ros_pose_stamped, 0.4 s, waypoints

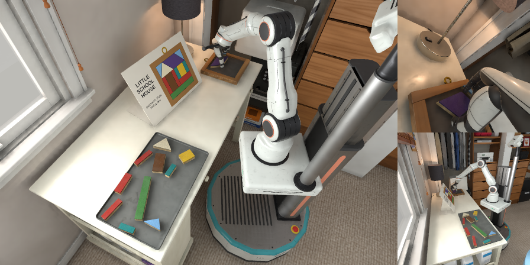R 273 -635 823, -19 -10 -98, 21 -98 5, 51, tips 22 17 177, 21 116 178, 9 62 105, -14 57 93, -31 55 84. Base. Camera 388 651 1760, 0 -61 -79, -100 -3 3
pose: {position: {x: 0.2726, y: -0.6347, z: 0.8234}, orientation: {x: 0.989, y: 0.105, z: -0.099, w: 0.038}}
gripper: {position: 0.0511}
thumb: {thumb_x: 0.0218, thumb_y: 0.0166, thumb_z: 0.1768}
index: {index_x: 0.0215, index_y: 0.1161, index_z: 0.1783}
middle: {middle_x: 0.0088, middle_y: 0.0620, middle_z: 0.1049}
ring: {ring_x: -0.0142, ring_y: 0.0570, ring_z: 0.0933}
little: {little_x: -0.0305, little_y: 0.0554, little_z: 0.0841}
base: {forward: 0.0000, left: 0.0000, turn_left: 0.000}

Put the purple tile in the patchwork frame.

pose: {position: {x: 0.2733, y: -0.6344, z: 0.8301}, orientation: {x: 0.985, y: 0.098, z: -0.089, w: 0.107}}
thumb: {thumb_x: 0.0219, thumb_y: 0.0167, thumb_z: 0.1768}
index: {index_x: 0.0215, index_y: 0.1163, index_z: 0.1783}
middle: {middle_x: 0.0088, middle_y: 0.0620, middle_z: 0.1044}
ring: {ring_x: -0.0146, ring_y: 0.0571, ring_z: 0.0942}
little: {little_x: -0.0303, little_y: 0.0555, little_z: 0.0844}
